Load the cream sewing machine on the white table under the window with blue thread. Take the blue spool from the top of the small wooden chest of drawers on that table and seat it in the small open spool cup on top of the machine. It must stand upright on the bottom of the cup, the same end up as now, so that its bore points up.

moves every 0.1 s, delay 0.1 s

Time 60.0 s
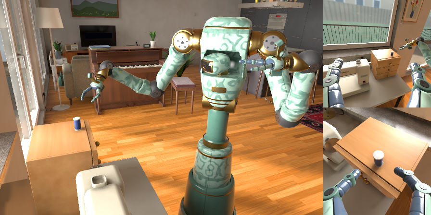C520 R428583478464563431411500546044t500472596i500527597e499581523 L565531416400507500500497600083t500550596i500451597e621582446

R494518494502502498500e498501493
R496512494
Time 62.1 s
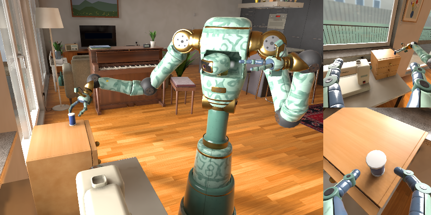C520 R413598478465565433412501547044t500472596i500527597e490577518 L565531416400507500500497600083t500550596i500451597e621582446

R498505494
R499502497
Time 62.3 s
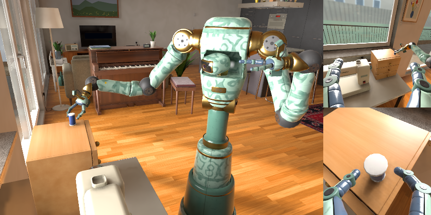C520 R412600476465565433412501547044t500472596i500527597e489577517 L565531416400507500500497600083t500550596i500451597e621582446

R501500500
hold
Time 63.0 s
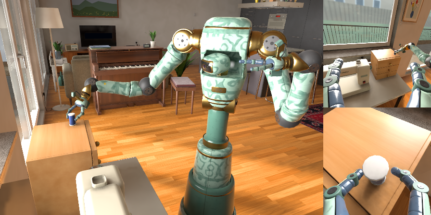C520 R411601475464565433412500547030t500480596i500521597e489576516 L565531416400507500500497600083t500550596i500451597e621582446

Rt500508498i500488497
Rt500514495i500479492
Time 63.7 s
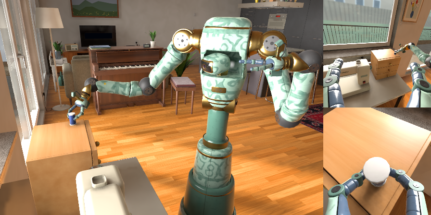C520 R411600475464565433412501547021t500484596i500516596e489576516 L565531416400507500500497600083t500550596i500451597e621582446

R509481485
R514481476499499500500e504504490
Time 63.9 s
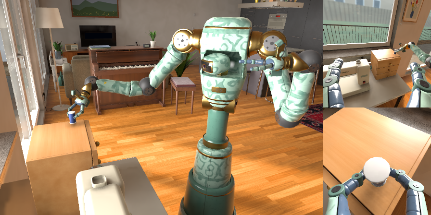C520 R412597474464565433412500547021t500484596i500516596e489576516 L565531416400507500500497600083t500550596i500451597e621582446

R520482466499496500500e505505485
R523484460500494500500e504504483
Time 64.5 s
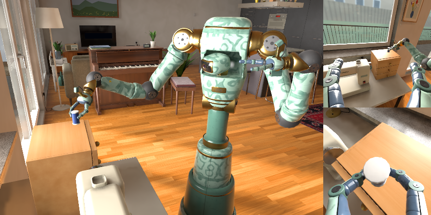C520 R425588449472565429407501537021t500484596i500516596e491579507 L565531416400507500500497600083t500550596i500451597e621582446

R525495456499490501500e502498477
R525497456499489500500e502497475
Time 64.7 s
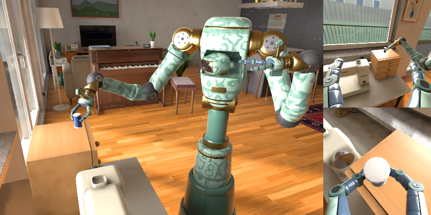C520 R431587439477565427405501530021t500484596i500516596e492579502 L565531416400507500500497600083t500550596i500451597e621582446

R526498455500490500500
R526498455500490501500
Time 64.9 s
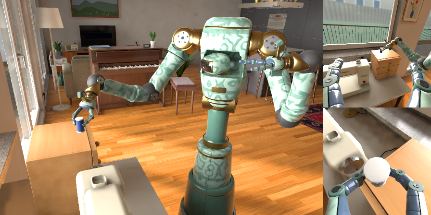C520 R436586429483564425403501522021t500484596i500516596e492578496 L566531416400507500500497600083t500550596i500451597e621582446

R525500455500490500500
R525502456500491500500e504490469
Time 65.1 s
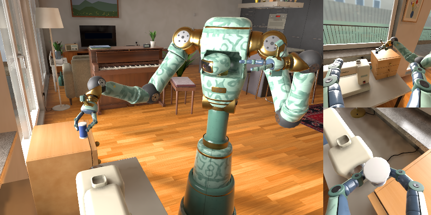C520 R442586419489564424401500515021t500484596i500516596e493577491 L566531416400507500500497600083t500550596i500451597e621582446

R525503456499492500500e507489468
R525504457499492500500e506487469
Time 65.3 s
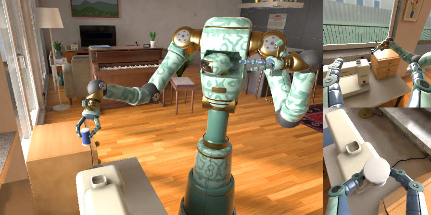C520 R447587409494565424400500508021t500484596i500516596e493575485 L566531416400507500500497600083t500550596i500451597e621582446

R523505461500494500500
R520507466500496500500
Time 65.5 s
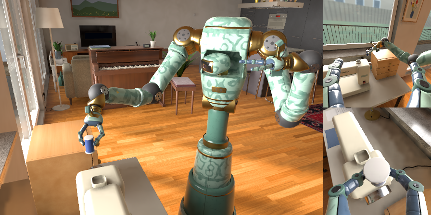C520 R453588399499564423400500502021t500484596i500516596e495572478 L566531416400507500500497600083t500550596i500451597e621582446

R517509472500498501500
R514510479500499501500
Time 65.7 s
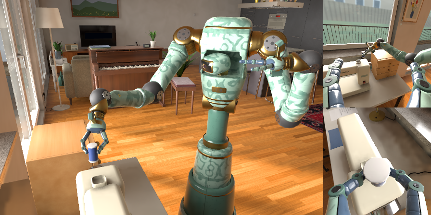C520 R457590391501564423400501499021t500484596i500516596e496569473 L566531416400507500500497600083t500550596i500451597e621582446

R509510487
R505509494
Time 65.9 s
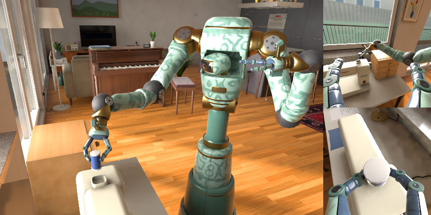C520 R460592385502564424400500498021t500484596i500516596e497567469 L566531416400507500500497600083t500550596i500451597e621582446

R502505499e496496498
hold
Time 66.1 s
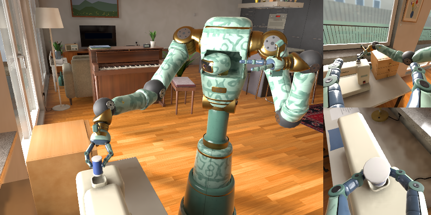C520 R461595383502564423400500498021t500484596i500516596e498567468 L566531416400507500500497600083t500550596i500451597e621582446

hold
hold
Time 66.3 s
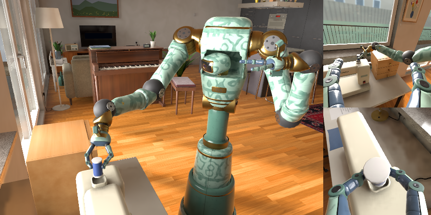C520 R461595383502564423400500498021t500484596i500516596e497566469 L566531416400507500500497600083t500550596i500451597e621582446

R501503500
R502506500501500500500
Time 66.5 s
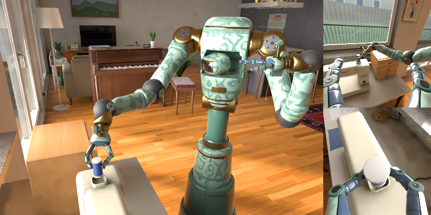C520 R461595383502564423400500498021t500484596i500516596e497566469 L566531416400507500500497600083t500550596i500451597e621582446

R502507500
R501508501501500500500
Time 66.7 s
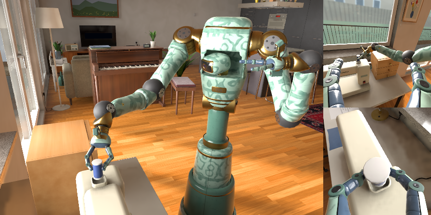C520 R462597383502565424400500498021t500484596i500516596e497566468 L566531416400507500500497600083t500550596i500451597e621582446

R501507501
R501505502
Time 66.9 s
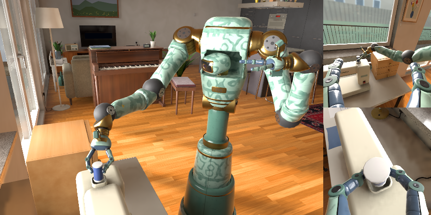C520 R462599383502565424400500498021t500484596i500516596e497565468 L566531416400507500500497600083t500550596i500451597e621582446

R501504502
R500503502
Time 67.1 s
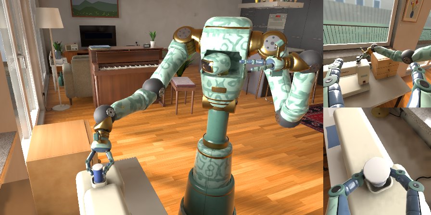C520 R462600383502566425400500498021t500484596i500516596e497565467 L566531416400507500500497600083t500550596i500451597e621582446

hold
hold
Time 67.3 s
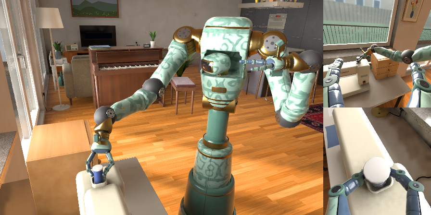C520 R462601383502566424400500498021t500484596i500516596e497565467 L566531416400507500500497600083t500550596i500451597e621582446

R501500501
hold
Rt500512496i500482493
Rt500504499i500493498
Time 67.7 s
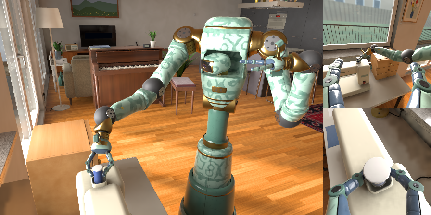C520 R462601383502566424400500498022t500484596i500517596e497565467 L566531416400507500500497600083t500550596i500451597e621582446

R501500502t500499500i500501500
Rt500497500i500503500
Rt500495500i500504500
Rt500486500i500513500
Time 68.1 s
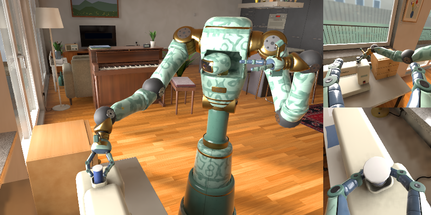C520 R462601383502566425400500498025t500482596i500518596e497565467 L566531416400507500500497600083t500550596i500451597e621582446

Rt500488500i500512500
Rt500492500i500509500
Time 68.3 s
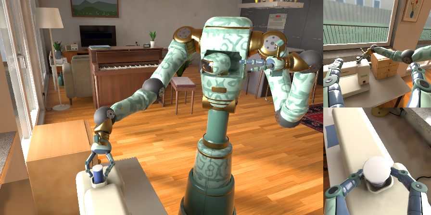C520 R462601383502566425400500498033t500478596i500521596e497565467 L566531416400507500500497600083t500550596i500451597e621582446

hold
hold
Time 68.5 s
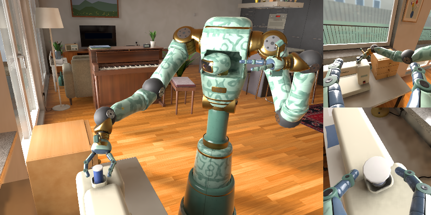C520 R462601383502566425400500498048t500470596i500529597e497565467 L566531416400507500500497600083t500550596i500451597e621582446

hold
R501498502
R501497503
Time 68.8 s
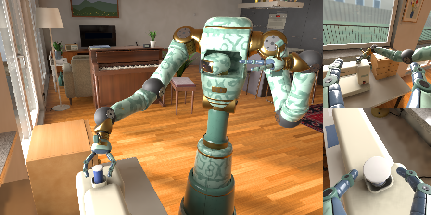C520 R462601383502566425400500498049t500470596i500530596e497565467 L566531416400507500500497600083t500550596i500451597e621582446

R500494506
R500491510
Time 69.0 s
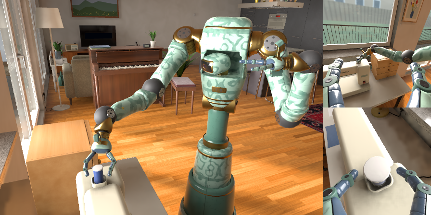C520 R462601383502566425400500498049t500470596i500530596e497565467 L566531416400507500500497600083t500550596i500451597e621582446

R501486514
R501481517
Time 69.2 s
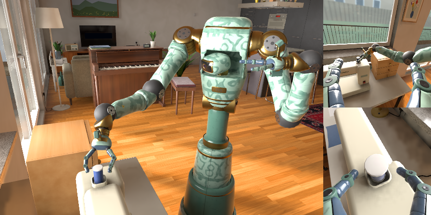C520 R461599385502566425400500498049t500470596i500530596e497567470 L566531416400507500500497600083t500550596i500451597e621582446

R500476519e500510513
R500473519
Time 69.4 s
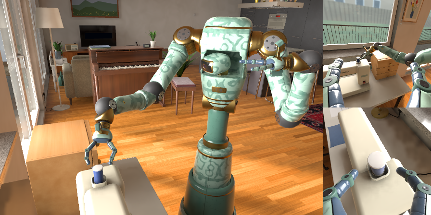C520 R461594389502566425400500498049t500470596i500530596e496570473 L566531416400507500500497600083t500550596i500451597e621582446

R501473516
R501476513
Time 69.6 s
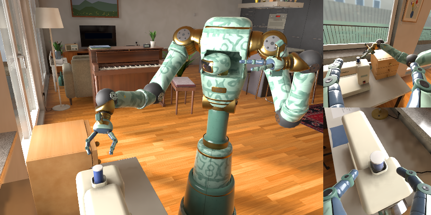C520 R461588393502566425400500498049t500470596i500530596e496572476 L566531416400507500500497600083t500550596i500451597e621582446

R501481509
R500486506
